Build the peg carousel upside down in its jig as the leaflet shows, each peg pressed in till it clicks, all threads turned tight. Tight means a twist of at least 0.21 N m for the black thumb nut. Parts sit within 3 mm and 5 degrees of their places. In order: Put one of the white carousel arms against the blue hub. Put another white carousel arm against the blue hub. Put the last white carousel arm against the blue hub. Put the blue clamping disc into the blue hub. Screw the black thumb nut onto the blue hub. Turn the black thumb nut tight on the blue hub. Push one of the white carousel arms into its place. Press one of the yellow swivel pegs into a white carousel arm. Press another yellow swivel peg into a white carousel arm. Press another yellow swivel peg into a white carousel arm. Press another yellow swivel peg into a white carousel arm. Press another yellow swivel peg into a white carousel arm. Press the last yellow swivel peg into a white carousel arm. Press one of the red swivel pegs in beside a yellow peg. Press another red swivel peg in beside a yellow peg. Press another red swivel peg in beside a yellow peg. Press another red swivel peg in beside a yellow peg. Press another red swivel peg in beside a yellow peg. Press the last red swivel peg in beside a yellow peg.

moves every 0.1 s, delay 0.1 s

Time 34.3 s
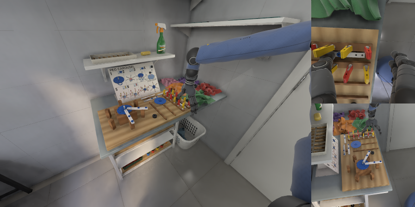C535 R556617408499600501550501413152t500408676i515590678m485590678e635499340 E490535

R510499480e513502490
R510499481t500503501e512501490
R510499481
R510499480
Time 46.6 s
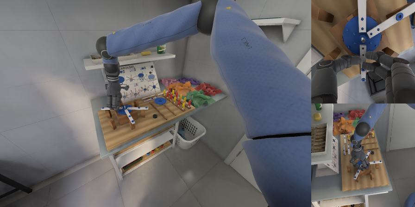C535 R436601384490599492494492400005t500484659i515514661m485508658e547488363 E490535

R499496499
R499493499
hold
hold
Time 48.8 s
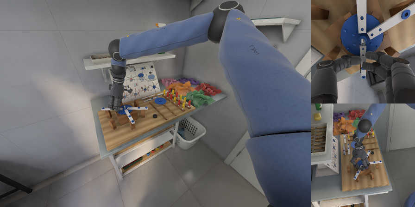C535 R436603384477597492494491401005t500484659i515515661m485508658e560494366 E490535

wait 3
Rt500503499i500495498
Rt500501500i500499500
Rt500499500i500501500m500501500
Rt500497500i500503500m500503500
Rt500495500i500504500m500504500
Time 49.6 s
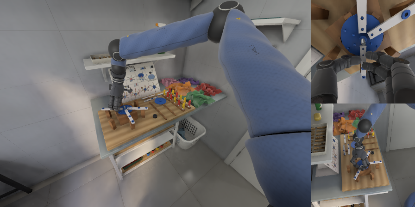C535 R436603384477597492494490401005t500484659i515515661m485508658e560494366 E490535

R500497499t500491500i500509500m500513501
R500492499t500485500i500516499m500519501
R501486501500501499500t500481505i500522509m500527510
R506478507500504498500t500479515i500522516m500529519
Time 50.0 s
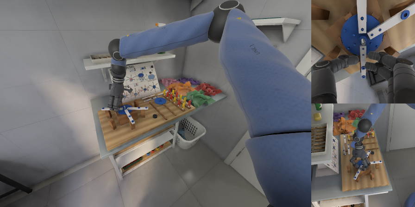C535 R436602384477597492494490401023t500475659i515523661m485519659e560494366 E490535

R513472514499508497500t500478516i500518514m500524516
R523471525498513496500
R531474534498518494500i500508504m500507503
R537485541498522493500e507492495
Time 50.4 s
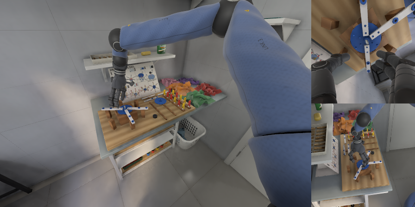C535 R441592390480598493482489402076t500449675i515547676m485549677e563489363 E490535

R539497543499523493500e504497498
R540506545499523492500t500499500
R539510543500523492500
R539513543500524492500e498505503
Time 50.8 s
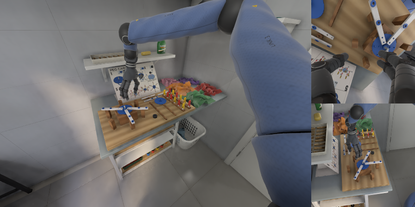C535 R458589408487599495451489413083t500447676i515553678m485553678e566487362 E490535

R538515541501523493500e494498500
R533521535502519494500e494503502
R527526529502515495500
R520529522502512496500
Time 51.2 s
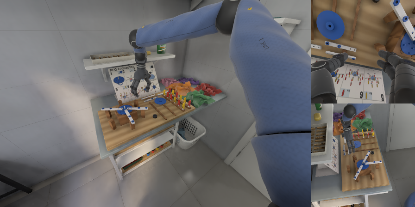C535 R474596426495600498426495433084t500445677i515552678m485553678e566488363 E490535

R516528517502510497500
R511524511501507498500
R508518509501505498500
R505512506
